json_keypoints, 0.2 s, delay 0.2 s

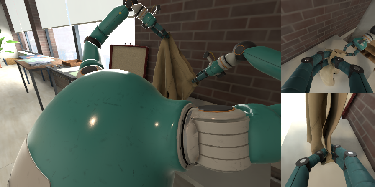R 509 -17 353, 16 74 -65, 98 -5 19, 0, tips 0 -9 146, 12 4 148, -12 5 148. L 492 168 558, 61 -49 -62, -63 -77 0, 0, tips 0 13 145, 12 -1 147, -12 -3 146. Base. Camera -164 -278 552, 67 64 -38, 69 -72 0
{"right": {"points": [489.7, -106.1, 430.3, 499.2, -16.3, 350.7, 518.8, -17.3, 354.4], "thumb": [0.0, -9.1, 146.2], "index": [11.5, 4.4, 147.5], "middle": [-11.5, 4.8, 147.7]}, "left": {"points": [419.5, 227.2, 633.2, 485.9, 160.1, 558.4, 498.5, 175.6, 558.4], "thumb": [0.0, 13.3, 144.9], "index": [11.5, -1.2, 146.6], "middle": [-11.5, -2.6, 145.7]}, "base": [0.0, 0.0, 0.000]}

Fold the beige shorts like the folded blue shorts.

{"right": {"points": [471.4, -128.9, 471.9, 490.4, -49.2, 383.7, 509.6, -50.3, 389.1], "thumb": [0.0, 15.3, 132.7], "index": [11.5, -14.7, 137.0], "middle": [-11.5, -14.8, 137.1]}, "left": {"points": [404.4, 215.0, 630.5, 480.1, 158.6, 555.8, 490.3, 175.7, 555.8], "thumb": [0.0, -8.3, 133.9], "index": [11.5, 16.4, 137.1], "middle": [-11.5, 12.3, 137.3]}}
